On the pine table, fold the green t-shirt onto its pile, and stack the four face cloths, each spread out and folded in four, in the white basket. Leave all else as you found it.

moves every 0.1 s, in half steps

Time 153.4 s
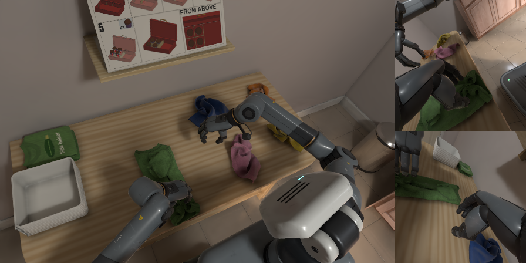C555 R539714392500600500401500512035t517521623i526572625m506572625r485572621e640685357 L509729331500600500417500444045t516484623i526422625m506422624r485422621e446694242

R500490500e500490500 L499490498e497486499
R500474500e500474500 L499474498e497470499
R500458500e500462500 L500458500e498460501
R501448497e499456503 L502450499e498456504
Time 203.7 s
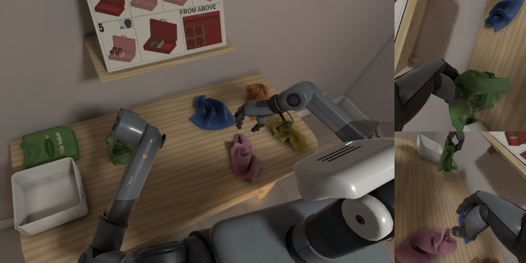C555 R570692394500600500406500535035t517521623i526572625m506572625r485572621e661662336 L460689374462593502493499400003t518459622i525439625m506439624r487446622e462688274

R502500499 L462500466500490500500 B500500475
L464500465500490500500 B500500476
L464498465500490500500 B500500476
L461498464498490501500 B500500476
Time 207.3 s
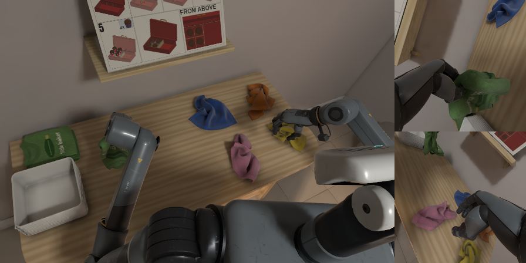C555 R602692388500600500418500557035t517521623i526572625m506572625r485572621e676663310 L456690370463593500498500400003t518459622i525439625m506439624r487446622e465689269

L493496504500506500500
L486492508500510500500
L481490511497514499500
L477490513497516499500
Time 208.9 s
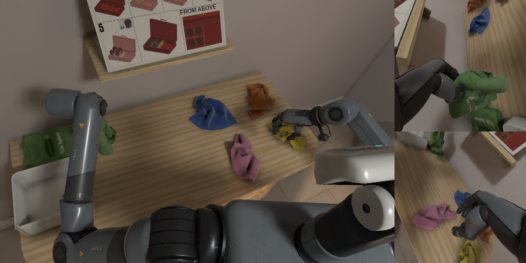C555 R602692388500600500418500557035t517521623i526572625m506572625r485572621e676663310 L432683383464592514446491417002t518458621i525439625m506439624r487446622e451676282

L458496519496520505500
L459496521496522505500
L458498519496522505500
L458498519496520505500
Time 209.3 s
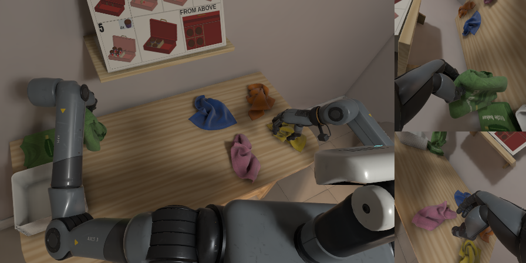C555 R602692388500600500418500557035t517521623i526572625m506572625r485572621e676663310 L423682388464592516433486427002t518458621i525439625m506439624r487446622e447669288

L457498517496518505500
L458496515496518505500
L458498510494516506500
L458500508495514507500
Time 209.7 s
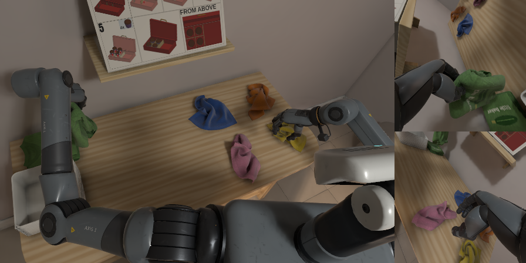C555 R602692388500600500418500557035t517521623i526572625m506572625r485572621e676663310 L413682391463591517425482437002t518458621i525439625m506439624r487446622e444663295

L459500505495514507500
L459500500495514507500
L459500500493512508500
L456504500494512510500
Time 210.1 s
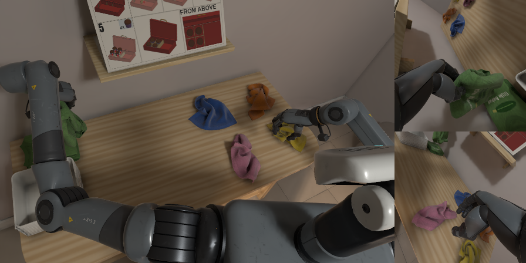C555 R602692388500600500418500557035t517521623i526572625m506572625r485572621e676663310 L404682392460590518420475445002t519458621i525439625m506439624r487446622e443657299

L456504500494512510500
L457506497494510510500
L458504494493508513500m500511495
L461506492493508513500
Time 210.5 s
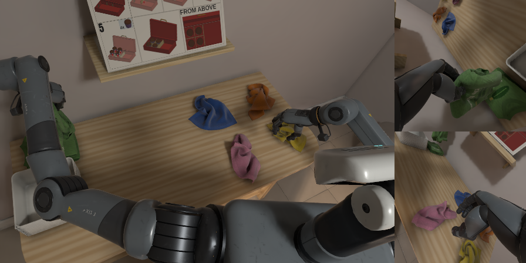C555 R602692388500600500418500557035t517521623i526572625m506572625r485572621e676663310 L394683391454587517418466453002t519458621i525439625m506439624r487446622e442652304

L463506491494506510500
L466506489494504510500
L467506486494502510500
L469506485494500510500
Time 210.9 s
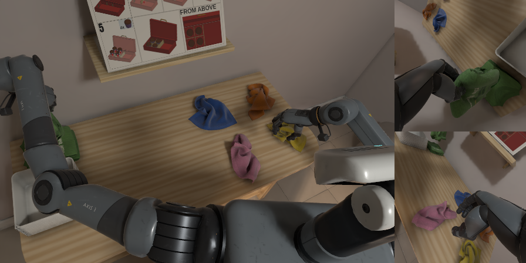C555 R602692388500600500418500557035t517521623i526572625m506572625r485572621e676663310 L386685389449584515420458458002t519458621i525439625m506440624r487446622e442649306

L469506485495500512500
L471508484495500512500
L471508484494500510500
L471508484494500510500
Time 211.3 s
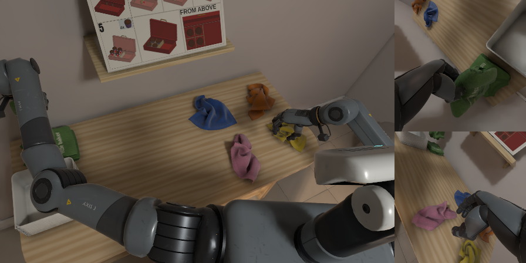C555 R602692388500600500418500557035t517521623i526572625m506572625r485572621e676663310 L379686385442581512423451459002t519458621i525439625m506440624r487446622e442648306

L474508487496500509500
L477508488495500507500
L481504490497500506500
L486502492498500505500
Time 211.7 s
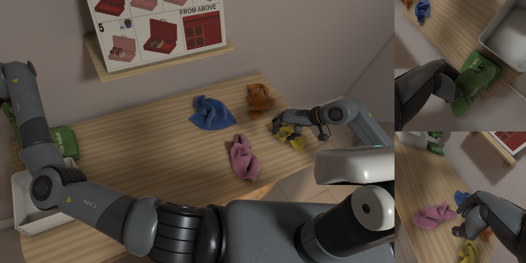C555 R602692388500600500418500557035t517521623i526572625m506572625r485572621e676663310 L374688383438578509426445461002t519458622i525439625m506440624r487446622e442647306

L493502495
L497500499498500501500
hold
hold
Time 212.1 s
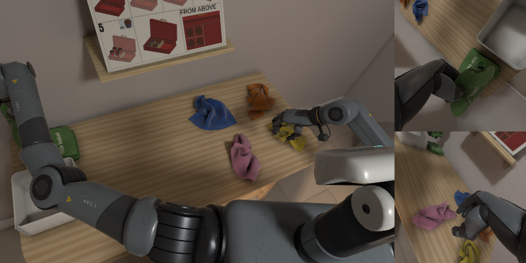C555 R602692388500600500418500557035t517521623i526572625m506572625r485572621e676663310 L373688382437577509427444461002t519458622i525439625m506440624r487446622e442647307

L502500499
hold
hold
hold
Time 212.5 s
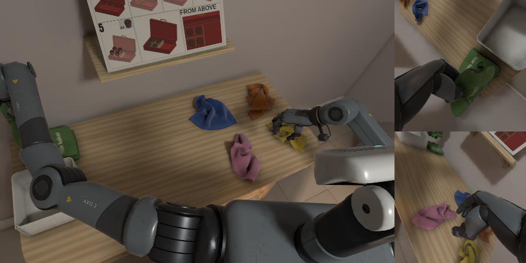C555 R602692388500600500418500557035t517521623i526572625m506572625r485572621e676663310 L373688382437577509427444461002t519458622i525439625m506440624r487446622e442647307

L499500498
L500500500
hold
hold
hold
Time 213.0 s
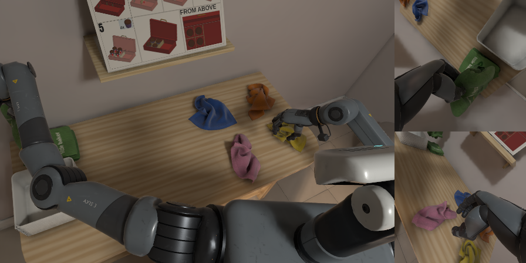C555 R602692388500600500418500557035t517521623i526572625m506572625r485572621e676663310 L373688382437577509427444461002t519458622i525439625m506440624r487446622e442647307

hold
hold
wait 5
L500500500499500503500
L500504500498500505500
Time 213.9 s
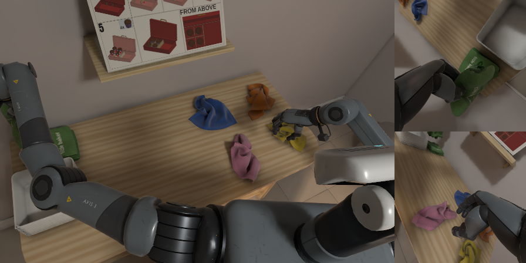C555 R602692388500600500418500557035t517521623i526572625m506572625r485572621e676663310 L373688382436576508427443461002t519458622i525439625m506440624r487446622e442647307

L500506500497500506500
L501506502495500507500
L501508502495500507500
L500510500496500509500
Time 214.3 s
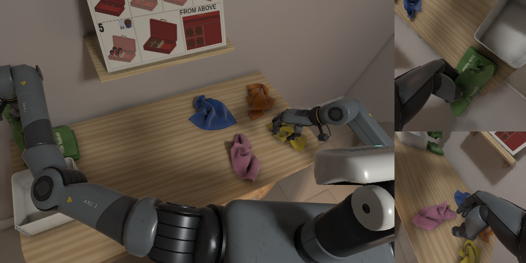C555 R602692388500600500418500557035t517521623i526572625m506572625r485572621e676663310 L373690382432573506431438463002t519458622i525439625m506440624r487446622e442648306

L500512500494500510500
L500512500494500510500
L501512502495500512500
L501512502493502513500
